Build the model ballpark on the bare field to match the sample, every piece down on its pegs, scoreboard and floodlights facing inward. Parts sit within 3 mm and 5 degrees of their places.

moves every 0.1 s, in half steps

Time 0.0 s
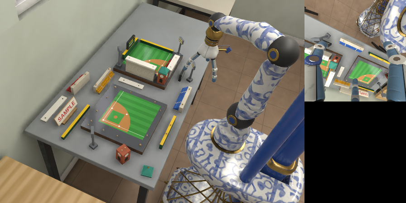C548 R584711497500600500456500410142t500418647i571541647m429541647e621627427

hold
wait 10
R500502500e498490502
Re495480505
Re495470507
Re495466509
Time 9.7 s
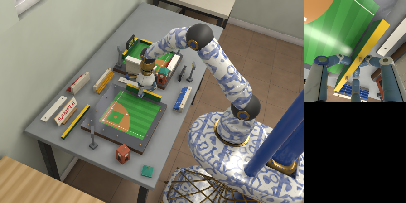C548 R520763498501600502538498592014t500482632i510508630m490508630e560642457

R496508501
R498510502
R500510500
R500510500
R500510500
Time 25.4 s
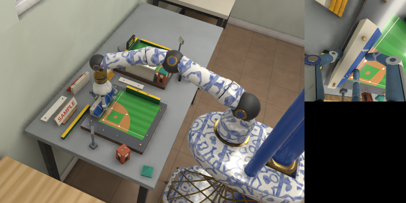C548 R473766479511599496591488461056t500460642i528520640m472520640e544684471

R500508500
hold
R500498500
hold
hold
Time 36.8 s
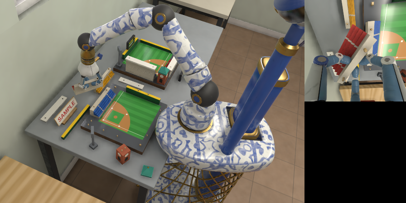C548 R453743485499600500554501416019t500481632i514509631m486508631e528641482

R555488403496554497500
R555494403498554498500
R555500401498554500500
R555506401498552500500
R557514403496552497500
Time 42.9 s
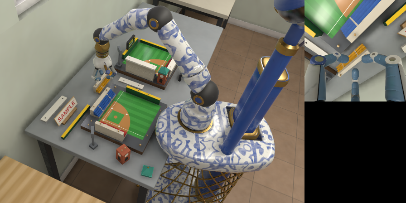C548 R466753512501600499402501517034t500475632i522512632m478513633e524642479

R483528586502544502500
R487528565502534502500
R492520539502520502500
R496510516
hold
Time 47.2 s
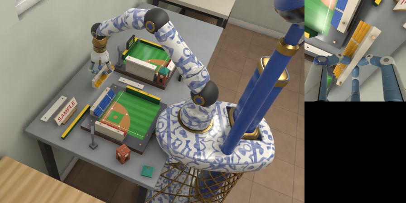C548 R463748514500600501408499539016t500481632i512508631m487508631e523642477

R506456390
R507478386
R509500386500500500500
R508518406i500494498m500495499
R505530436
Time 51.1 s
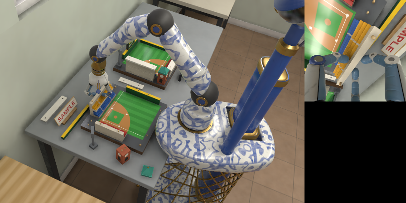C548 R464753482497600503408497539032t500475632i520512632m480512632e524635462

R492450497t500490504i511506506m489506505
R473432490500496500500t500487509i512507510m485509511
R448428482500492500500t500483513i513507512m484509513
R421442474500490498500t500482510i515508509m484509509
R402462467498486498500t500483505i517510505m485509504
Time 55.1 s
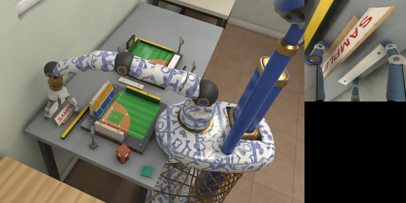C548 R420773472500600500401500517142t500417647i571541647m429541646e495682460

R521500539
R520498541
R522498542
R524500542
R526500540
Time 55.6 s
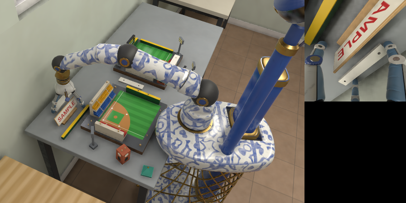C548 R425773483500600500401499517142t500417647i571541647m429541646e498677466

R527498538
R529498535
R530500529
R531500525
R529498520
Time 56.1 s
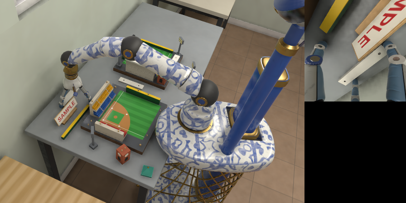C548 R433773492499600500401499517142t500417647i571541647m429541646e502671471

R526500516
R525500512
R519500509
R513498506
R504492503
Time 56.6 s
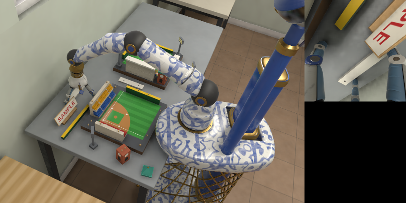C548 R438773495500600500401499517142t500417647i571541647m429541646e504667473

R498484498
R496472497
R496466497
R498474500
hold
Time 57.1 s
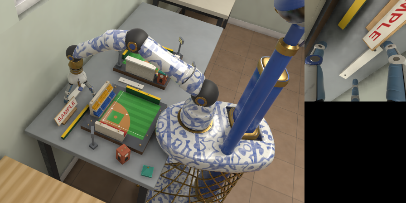C548 R438767494500600501401499517142t500417647i571541647m429541646e505664473

R500500500
hold
hold
hold
R482486512500514500500t500506500i495497500m505497501
R464476523500528500500t500512500i490494500m510494501
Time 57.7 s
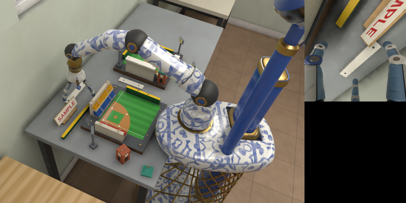C548 R435765496500600500403500524142t500421647i568539647m431540647e505665473

R457484528498530500500i490495499m511494500
R464500523498526500500t500509499i491495499m509495499
R480506515500516500500t500506499i491495499m508495499
Rt500506500i490494500m509494500
Rt500506500i489494500m510494500
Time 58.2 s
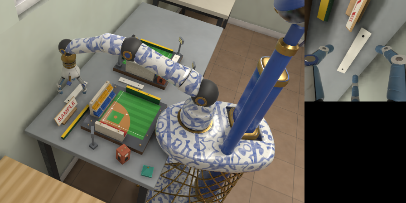C548 R429765500500600500408501539109t500435647i553531646m447531647e501675474

R500498500t500507500i489493500m511494500
Rt500508500i489494500m510494500
Rt500508500i489494499m510494500
Rt500508500i489494495m510494496
Rt500508500i490494491m510494492
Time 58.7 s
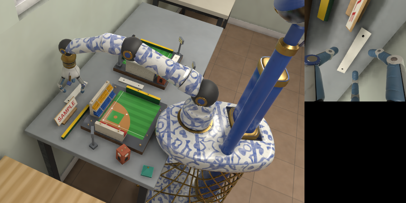C548 R429765500500600500408500538077t500446647i536521644m462522645e501675474

Rt500509500i494497494m508496493
Rt500510499i496498495m505497494
Rt500512493
Rt500511492i500499500m500500499
R502502500t500503501i496497498m504498498
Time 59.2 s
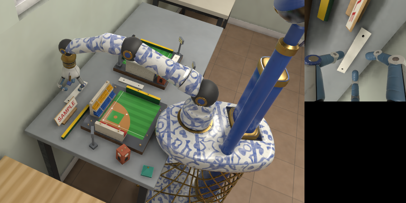C548 R429765500500600500408500538057t500463640i531518638m469518638e501675474

R501504504t500499500i500500499m500500499
R501504506t500502497i500501500m501500500
R503506507500502502500t500504496i498499499m503498499
R503508505t500502496i501501500m499500500
R503508505t500501498i501500500
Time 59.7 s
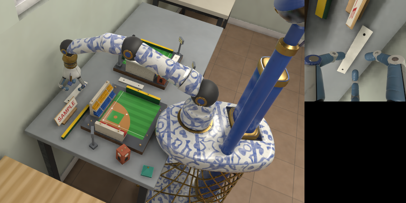C548 R430766501499600500408499539052t500464638i529517636m471516636e502675474

R503510505t500500498
R503510507
R501510504
R500512502
R500518500
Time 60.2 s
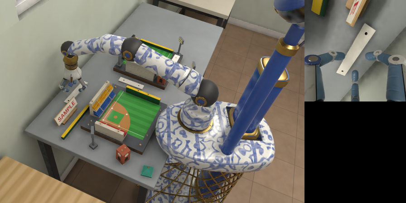C548 R430769502499600500408500539054t500464637i530517637m470517637e501676475

R500526500
R500528500
R500524500
R500518500
R500510500
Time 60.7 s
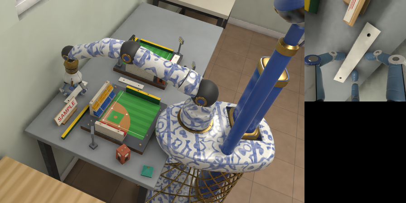C548 R430775502500600500408500539054t500464637i530517637m470517637e500681475

R500504500
hold
hold
R500500500i500500499m500500499
R500504500t500507496i495497496m505497496
R500508500t500512496i490494496m510495496
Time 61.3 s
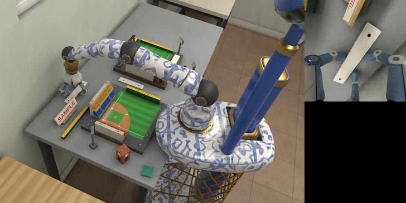C548 R430777502499600500408500539049t500468635i528516635m472516634e500681476

R500508500i490494497m510495497
Rt500500501i501501500m499501500
R500504500t500497501i501499499m499499499
Rt500499500i499498498m500498498
Rm502497498
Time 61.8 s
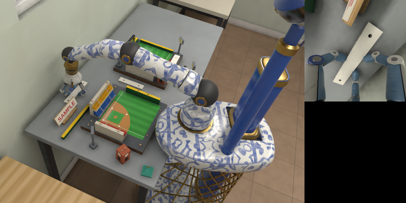C548 R430777502499600500408500539042t500469634i524515633m476515632e500682476

Rt500504497i495496497m505496497
Rt500507497i494496498m506496498
Rt500507497i495496498
Ri496496498
Rm503496498
R500502500
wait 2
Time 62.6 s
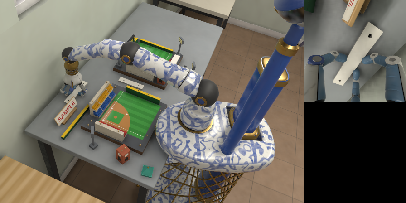C548 R430777502499600500408500539037t500470633i520514632m480514631e500682476

R502476500
R504446499
R513412494502500500500
R524396485502500500500
R540392476502500502500
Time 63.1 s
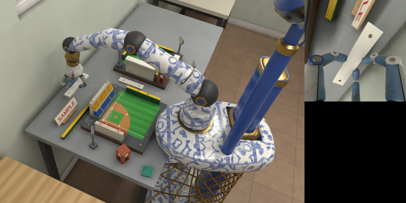C548 R434759500498600501408498539037t500470633i520514632m480514631e504667474

R556398464i498495498m502495498
R574414452500500502500
R587434444502500502500
R596460441502500502500
R595482443502500502500
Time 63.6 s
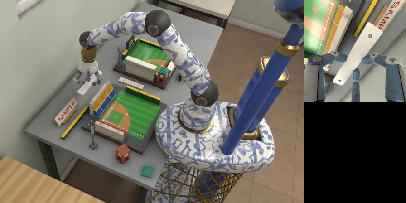C548 R454742487494600503408493539037t500470633i520514632m480514631e521637464

R577504455
R553516469500500500500
R527516484
hold
Ri499495498m501495499
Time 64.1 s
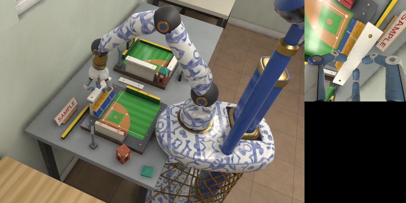C548 R464744482493600503408492539036t500470633i520514632m480514631e529630460

hold
R500500500498498498500
R500502498495498493500
R500506498494498489500
R500508498
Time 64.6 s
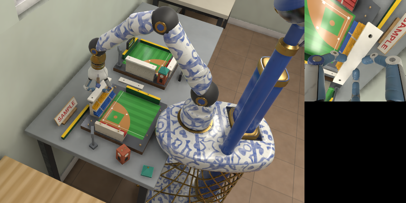C548 R464745482498600500408498538036t500470633i520514631m480514631e527632462

R500510500498500498500
R502510500
R500508500
R500506500
R500504500
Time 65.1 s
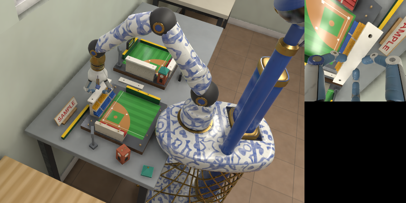C548 R464747481499600500408499538037t500470633i520514631m480514631e525633462

R500506500i500495499m501494499
R500506500
R500508500
R500510500
hold
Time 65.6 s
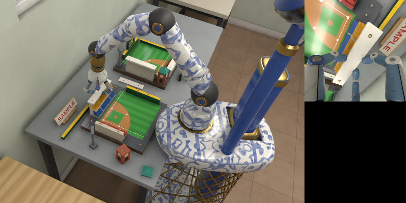C548 R464749481499600500408499538036t500470633i520514631m480514632e525634463

R500498500
hold
hold
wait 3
R502500498t500504498i500497500m500497499
R502502498t500501500i500499500m500499500
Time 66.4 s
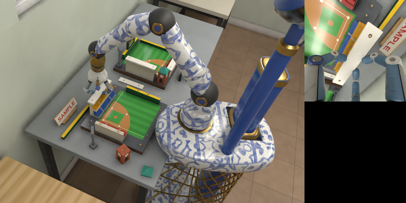C548 R464749481499600500408499538037t500470633i520514632m480514632e525634463

Rt500499501i501500500m499500500
Rt500499502i502501500m499501500
Rt500498503m498501500
Rt500498503i503501500m497501500
Rt500493506i507503503m492503502
Rt500495505i508503505m491503505
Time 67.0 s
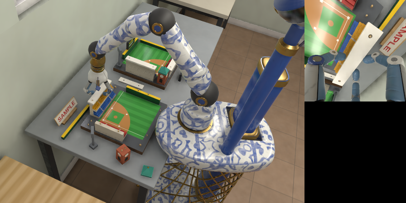C548 R464749481499600500408499538045t500466638i524516632m477516632e525634463

Rt500498500
Rt500500498
R500498500t500504495i500499498m501499498
R500474500t500509494i494496496m506496496
R498444500t500507494i491494496m509494496
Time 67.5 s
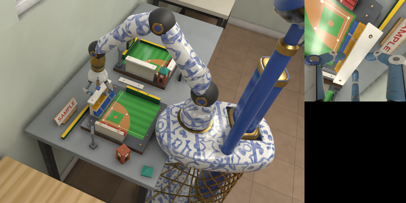C548 R464748481499600500408499538050t500467636i528517634m472517635e525633462

R486436484t500509497i497498498m503498498
R471448463i497498499m503498499
R450470440t500496503m502499499
R437488420500502498500t500495502i495497498m505497498
R428508411t500502499i498499500m502499500
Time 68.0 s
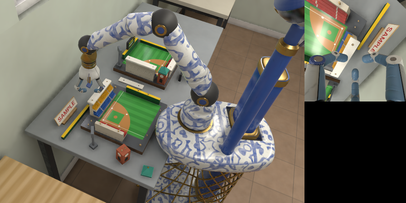C548 R455736470499600500408499539038t500470635i522513632m478513632e525632456

R426524408
R432546415i500500501
R439564422500500500500
R452582438
R466594457
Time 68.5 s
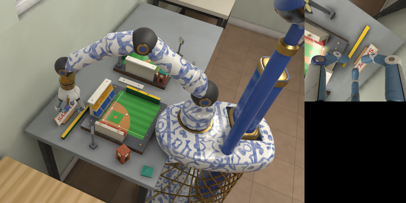C548 R438750448501600500408501539032t500476633i521512632m479512632e509647447

R481584475
R491566491
R498538498
R500516500
hold
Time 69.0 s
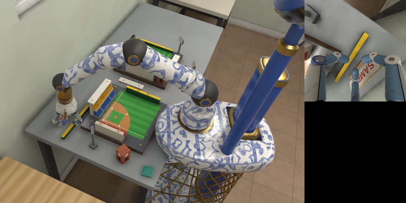C548 R436764445500600500408500539032t500476633i521512632m479512632e503656446

hold
R500506500500502500500
R500514500498502500500
R500520498
R500524498
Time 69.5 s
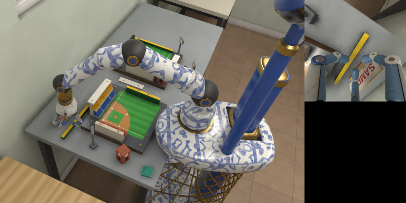C548 R436767445500600499408501540032t500476633i521512632m479512632e503657446

R498528498500502502500
R498530500
R502528500500500500500
R502522500
R500516500
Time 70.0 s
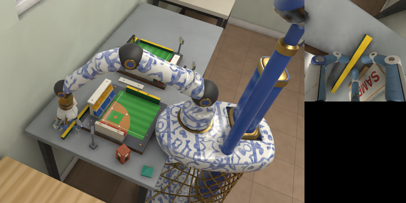C548 R435774445500600499409500540032t500476633i521512632m479512632e500661446

R500510500
hold
hold
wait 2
Rt500502500i498499500m502499500
Rt500508500i493496500m507496500
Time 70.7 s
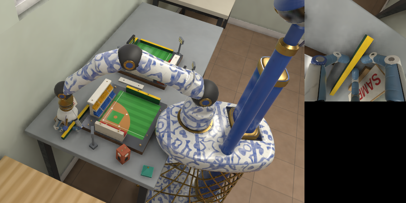C548 R435775445500600499409500540031t500477633i520512632m480512632e500662446

Rt500511500i490494500m510494500
Rt500511500i490494500m510494500
Rt500498499i499499499m501499499
Rt500500496i499498496m501498496
Rt500502495i497496494m502496494
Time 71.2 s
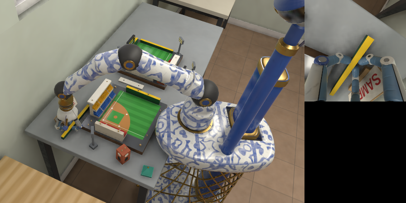C548 R435775445500600499409500540017t500481632i513508631m487509631e500662446

Rm503497496
Rt500505498i496497498m504497498
Rt500505499
hold
Rt500505498i498496499m502496499
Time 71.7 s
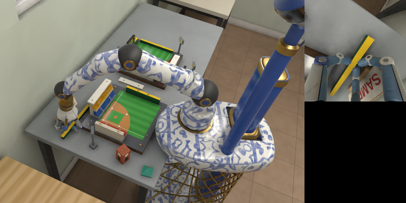C548 R435775445500600499409500540014t500482632i511508630m489508630e500662446

hold
hold
R500492500
R500482500
R500472500
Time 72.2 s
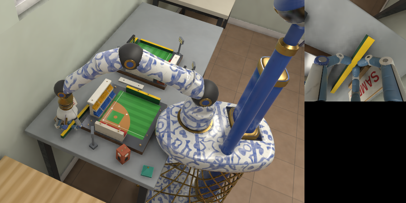C548 R435773445500600499409500540014t500482632i510508631m489508631e501661446

R502468500
R500470500
R500476500
R500486502
hold
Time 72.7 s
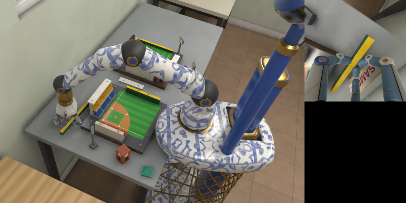C548 R435767445500600499409500540014t500482632i510508631m489508631e503657446

hold
hold
R500474498
R500444498t500506497i499495498m501495498
R502416498
R507402497500498500500t500505497i497496497m503496497
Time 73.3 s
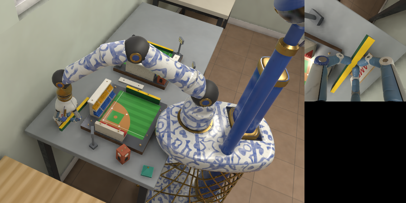C548 R436757444500600499409500540014t500482632i510508631m489508631e506652446

R524404485500490500500
R546418472500480498500
R569438458502474498500
R584458448502472498500
R596476441500476498500
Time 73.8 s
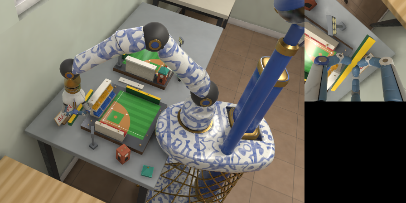C548 R449738436499600500403499524013t500482632i510508630m490508631e520635443

R600490436501482496500
R602504436501490496500
R602514436500496498500
R598524439
R589530444
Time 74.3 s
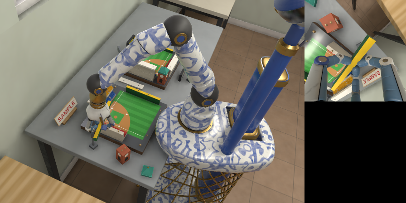C548 R473738421499600500401499515013t500482632i510508630m490508631e536624437

R565536459
R540536476
R520524491
Ri499496499
hold
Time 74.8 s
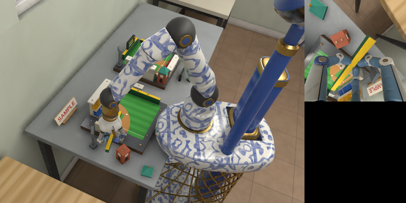C548 R485746414500600500401500515013t500482632i510508630m490508631e537624434

hold
B500500499
B496496491
B489490476
B480484459
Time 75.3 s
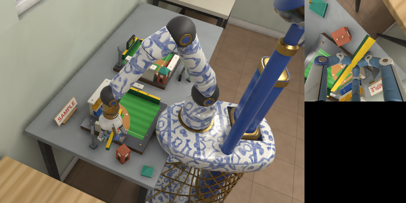C548 R486746419500600500402500519013t500482632i510508631m490508631e539624438

R502498502 B473479445
Ri498496497 B469475436
B467473431
B467474431
B470476438
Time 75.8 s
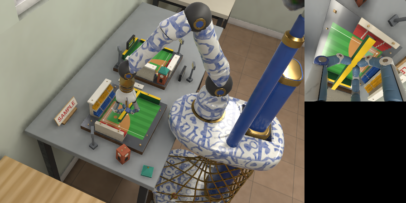C548 R500746455500600500408500540013t500482632i509508630m490508631e555624461

B475480448
B482485462
B490491479
hold
hold
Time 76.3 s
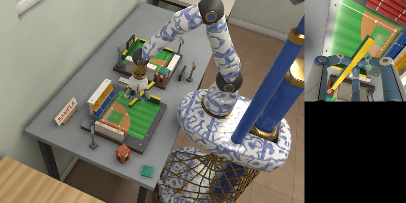C548 R510746472500600500414500551013t500482632i509508630m490508631e566624472

hold
hold
hold
Ri499496499
hold
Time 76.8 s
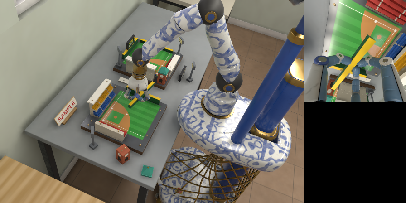C548 R510746472500600500414500551013t500482632i509508630m490508631e566624472

hold
R515506480502496500500
R533516456502494500500
R550528433504490499500
R560536422504488499500
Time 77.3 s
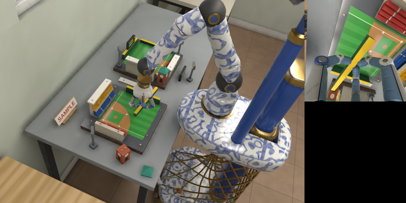C548 R518750462501600503411499546013t500482632i509508630m490508631e567623468

R561546418504488499500
R555552425502488500500
R540552447502490500500
R523544469
R510526487
